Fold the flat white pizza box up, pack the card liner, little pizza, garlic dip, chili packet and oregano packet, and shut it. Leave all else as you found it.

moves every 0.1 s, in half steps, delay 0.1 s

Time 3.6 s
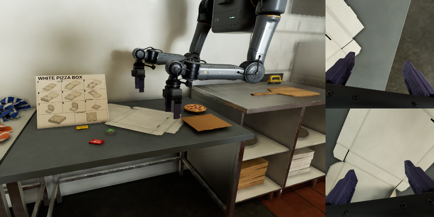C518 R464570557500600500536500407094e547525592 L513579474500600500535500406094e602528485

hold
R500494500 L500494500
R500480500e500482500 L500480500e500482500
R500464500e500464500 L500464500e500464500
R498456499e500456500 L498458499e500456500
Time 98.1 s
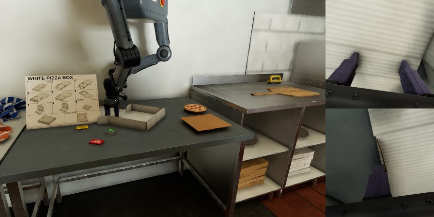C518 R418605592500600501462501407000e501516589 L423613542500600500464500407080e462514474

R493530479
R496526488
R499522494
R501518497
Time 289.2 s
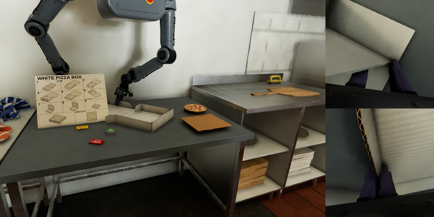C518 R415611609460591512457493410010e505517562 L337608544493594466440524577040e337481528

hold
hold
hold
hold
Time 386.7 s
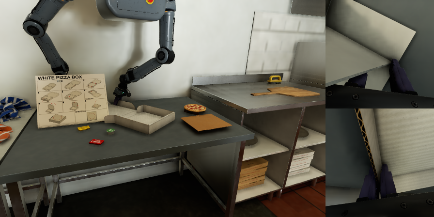C518 R412611612461591514450492414010e503517566 L338608543493594467440523577041e336480526

hold
hold
hold
hold
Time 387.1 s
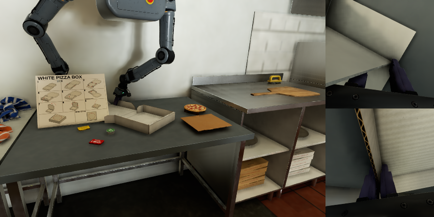C518 R412611612461591514450492414010e503517566 L338608543493594467440522576041e336480526

hold
hold
hold
hold
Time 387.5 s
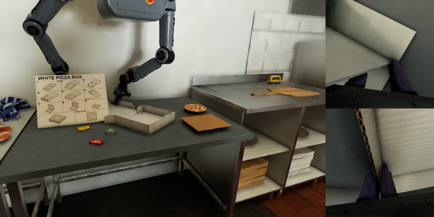C518 R412611612461591514450492414010e503517566 L338608543493594467440522576041e336480526

hold
hold
hold
hold
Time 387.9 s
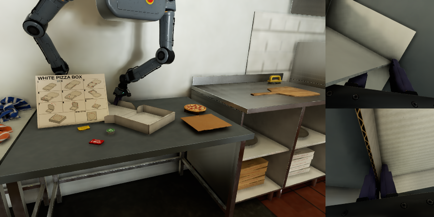C518 R412611612461591514450492414010e503517566 L338608543493594467440522576041e336480526

hold
hold
hold
hold
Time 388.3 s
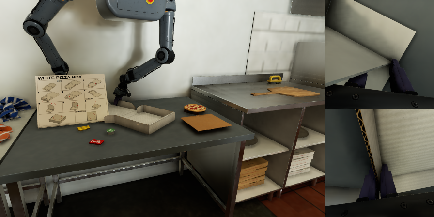C518 R412611612461591514450492414010e503517566 L338608543493594467440523576041e336480526

hold
hold
hold
hold
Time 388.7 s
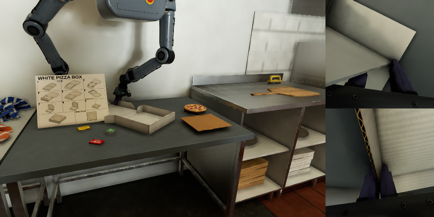C518 R412611612461591514450492414010e503517566 L338608543493594467440523576041e336480526

hold
hold
hold
hold
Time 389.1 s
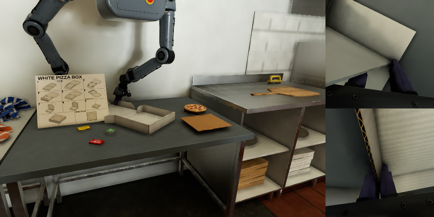C518 R412611612461591514450492414010e503517566 L338608543493594467440523576041e336480526

hold
hold
hold
hold
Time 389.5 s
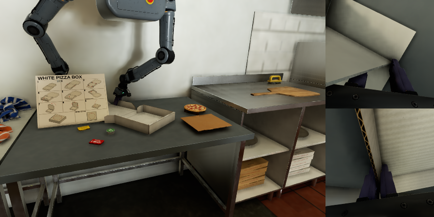C518 R412611612461591514450492414010e503517566 L338608543493594467440523576041e336480526

hold
hold
hold
hold
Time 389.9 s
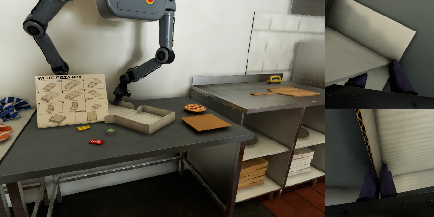C518 R412611612461591514450492414010e503517566 L338608543493594467440523576041e336480526

hold
hold
hold
hold
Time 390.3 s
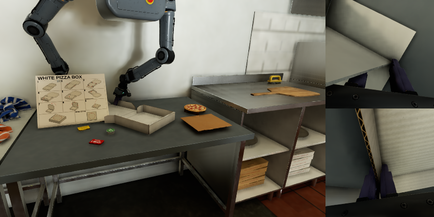C518 R412611612461591514450492414010e503517566 L338608543493594467440523576041e336480526

hold
hold
hold
hold
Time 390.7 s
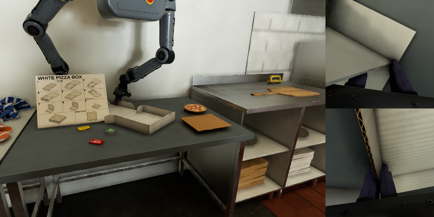C518 R412611612461591514450492414010e503517566 L338608543493594467440523576041e336480526

hold
hold
hold
hold
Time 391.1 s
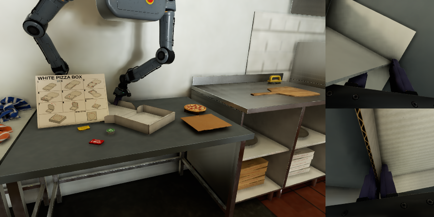C518 R412611612461591514450492414010e503517566 L338608543493594467440523576041e336480526

hold
hold
hold
hold
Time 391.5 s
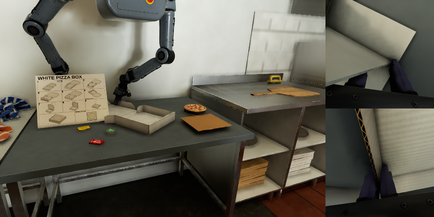C518 R412611612461591514450492414010e503517566 L338608543493594467440523576041e336480526

hold
hold
hold
hold
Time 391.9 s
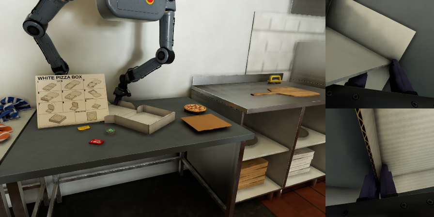C518 R412611612461591514450492414010e503517566 L338608543493594467440523576041e336480526

hold
hold
hold
hold
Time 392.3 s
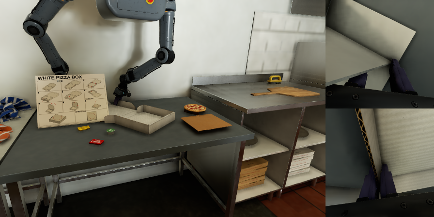C518 R412611612461591514450492414010e503517566 L338608543493594467440523576041e336480526

hold
hold
hold
hold
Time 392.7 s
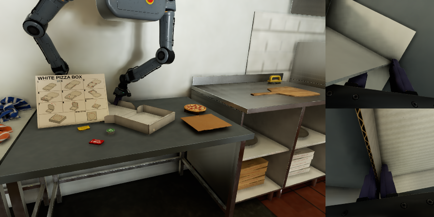C518 R412611612461591514450492414010e503517566 L338608543493594467440523576041e336480526

hold
hold
hold
hold
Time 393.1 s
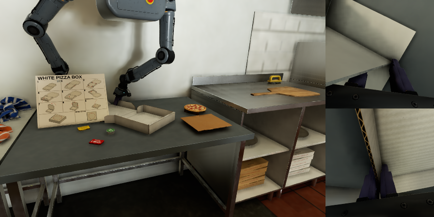C518 R412611612461591514450492414010e503517566 L337608543493594467440523576041e336480526

hold
hold
hold
hold
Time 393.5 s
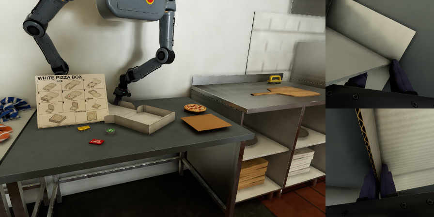C518 R412611612461591514450492414010e503517566 L337608543493594467440523576041e336480526

hold
hold
hold
hold
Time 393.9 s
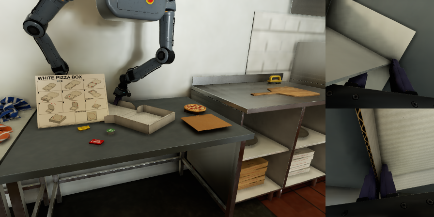C518 R412611612461591514450492414010e503517566 L337608543493594467440523576041e336480526

hold
hold
hold
hold
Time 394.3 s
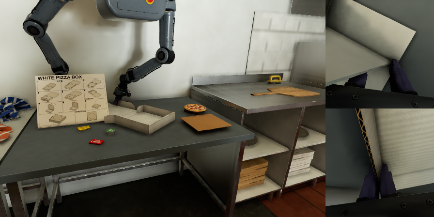C518 R413611612461591514450492414010e503517566 L337608543493594467440523576041e336480526

hold
hold
hold
hold
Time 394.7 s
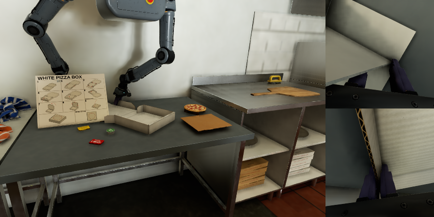C518 R413611612461591514450492414010e503517566 L337608543493594467440523576041e336480526

hold
hold
hold
hold
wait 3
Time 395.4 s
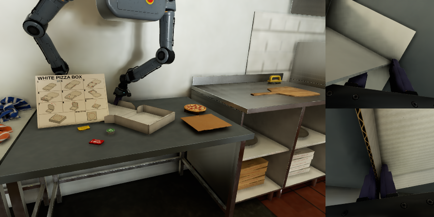C518 R413611612461591514450492414010e503517566 L337608543493594467440523576041e336480526

hold
hold
hold
R547524542511508486500 L459502452
R548524540511510486500
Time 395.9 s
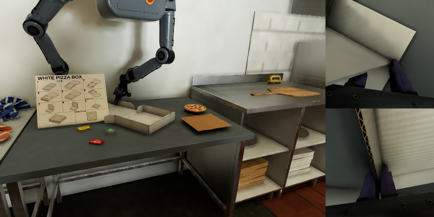C518 R413611612461591514450492414010e503517566 L337608543493594467440523576041e336480526

hold
R550524541512506484500
hold
R551524540
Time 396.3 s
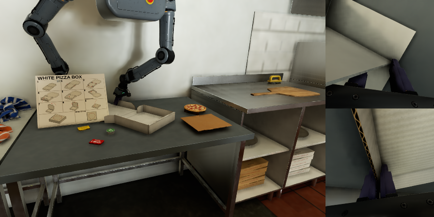C518 R413611612462591515448492415010e503517566 L337608543493594467440523576041e336481526

hold
R553524541
hold
R554524539
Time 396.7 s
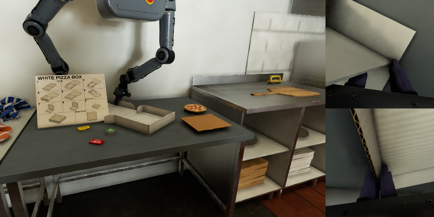C518 R413611612461591515448492415010e504517565 L337608543493594467440523577041e336480526

hold
R555524540
hold
hold
L460504450
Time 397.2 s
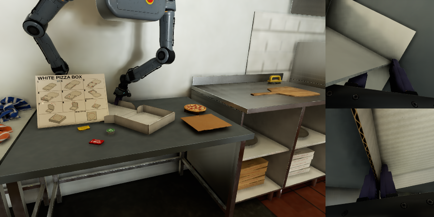C518 R413611612461591515448492415010e504517565 L337608543493594467440523577041e336480526

hold
hold
hold
hold
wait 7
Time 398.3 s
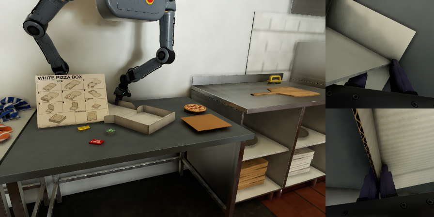C518 R413611612461591515448492415010e504517565 L337608543493594467440523577041e336481526

hold
hold
hold
hold
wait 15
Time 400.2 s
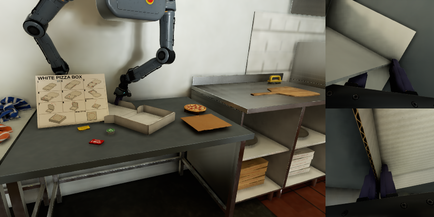C518 R414611612461591515448492415010e504517565 L338608543493594467440523577041e336481526

hold
hold
hold
hold
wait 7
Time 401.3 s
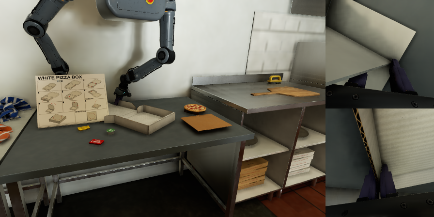C518 R414611612462591515448492415010e504517565 L338608543493594467440523576041e336481526

hold
hold
hold
hold
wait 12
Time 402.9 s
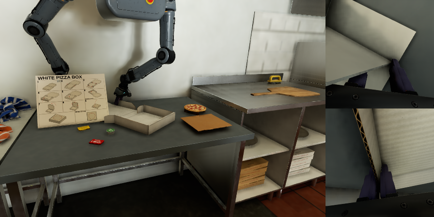C518 R414611612462591515448492415010e504517565 L338608543493594467440523576041e336481526

hold
hold
hold
hold
R549524543 L458502449
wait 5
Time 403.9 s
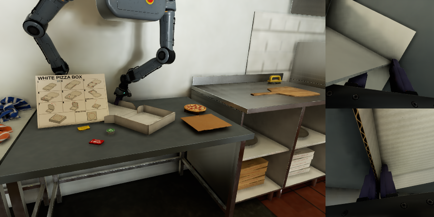C518 R414611612461591515448492415010e504517565 L338608543493594467440523576041e336481526

hold
hold
hold
hold
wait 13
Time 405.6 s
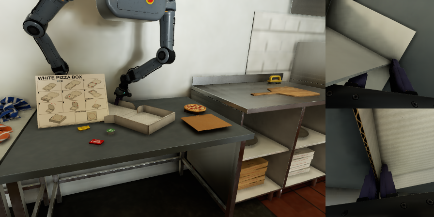C518 R414611612461591515448492415010e504517565 L338608543493594467440523576041e336480526

hold
hold
hold
hold
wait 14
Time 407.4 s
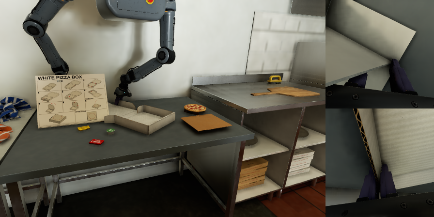C518 R414611612461591515448492415010e504517565 L338608543493594467440523576041e336480526

hold
hold
R547524542
hold
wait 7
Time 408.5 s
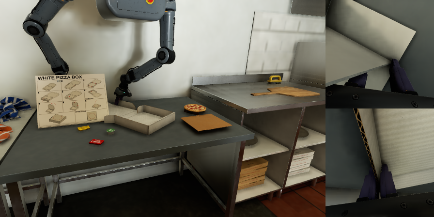C518 R414611612462591515448492415010e504517565 L338608543493594467440523576041e336480526

hold
hold
hold
hold
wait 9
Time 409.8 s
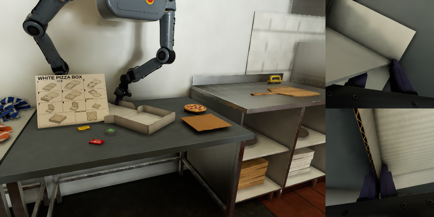C518 R414611612462591515448492415010e504517565 L338608543493594467440523576041e336480526

hold
hold
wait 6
R548524540 L458502454
hold
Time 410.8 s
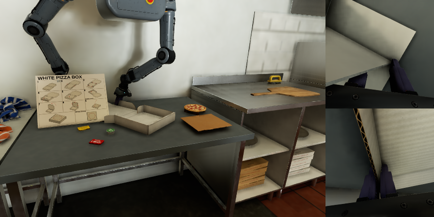C518 R414611612462591515448492415010e504517565 L338608543493594467440523576041e336480526

R550524541
hold
R551524540
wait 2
R553524541
R553524541
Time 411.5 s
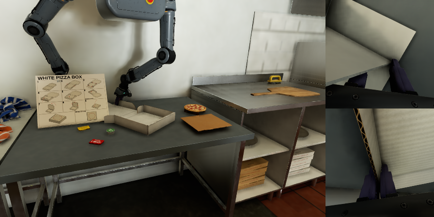C518 R414611612461591515448492415010e505517565 L337608543493594467440523576041e336481526

R554524539
hold
hold
hold
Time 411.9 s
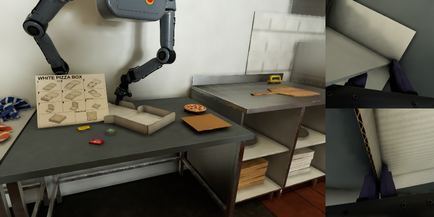C518 R414611612461591515448492415010e505517565 L337608543493594467440523577041e336481526

hold
hold
hold
hold
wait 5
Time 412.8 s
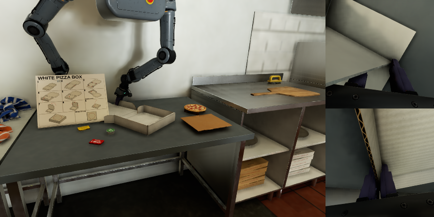C518 R415611612461591515448492415010e505517565 L338608543493594467440523577041e336481526

hold
hold
hold
hold
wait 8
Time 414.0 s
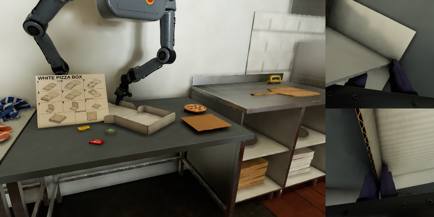C518 R415611612461591515448492415010e505517565 L338608543493594467440523577041e336481526

hold
hold
hold
hold
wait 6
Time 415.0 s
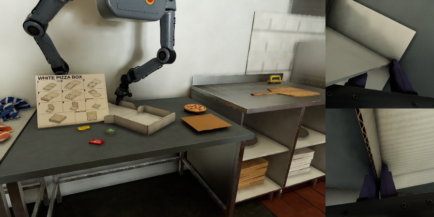C518 R415611612461591515448492415010e505517565 L338608543493594467440523576041e336481526

hold
hold
hold
hold
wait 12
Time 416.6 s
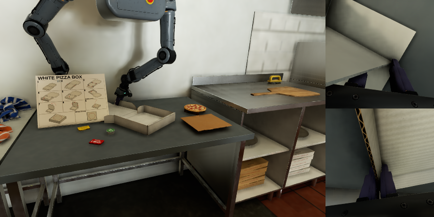C518 R415611612461591515448492415010e505517565 L338608543493594467440523576041e336481526

hold
hold
hold
R548524540
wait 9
R550524541 L457502451
hold
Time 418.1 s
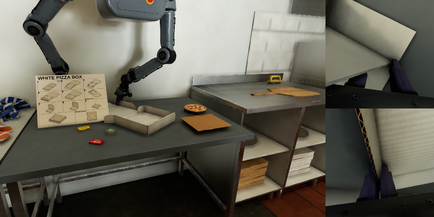C518 R415611612462591515448492415010e505517565 L338608543493594467440523576041e336481526

hold
L455502450
hold
hold
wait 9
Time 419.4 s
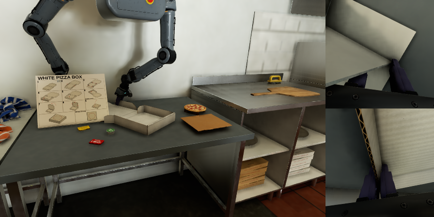C518 R415611612461591515448492415010e505517565 L338608543493594467440523576041e336480526

hold
hold
hold
hold
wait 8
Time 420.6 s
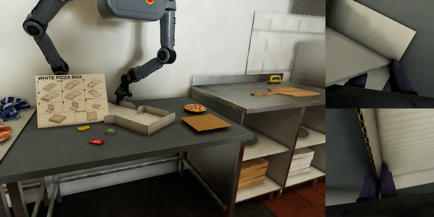C518 R415611612462591515448492415011e505517565 L338608543493594467440523576041e336480526

hold
hold
hold
hold
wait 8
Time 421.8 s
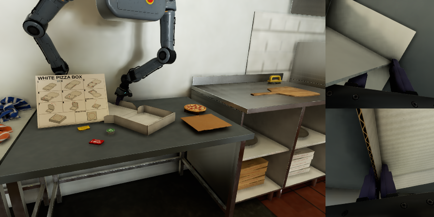C518 R415611612461591515448492415010e505517565 L338608543493594467440523576041e336480526

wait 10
R547524542
hold
hold
hold
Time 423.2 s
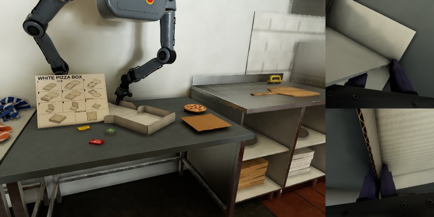C518 R415611612461591515448492415011e505517565 L338608543493594467440523576041e336480526

hold
hold
hold
hold
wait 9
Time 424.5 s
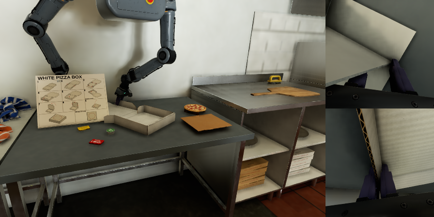C518 R415611612462591515448492415011e505517565 L337608543493594467440523576041e336480526

hold
hold
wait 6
R548524540512508484500 L457504451
R550524541512512484500 L459504452
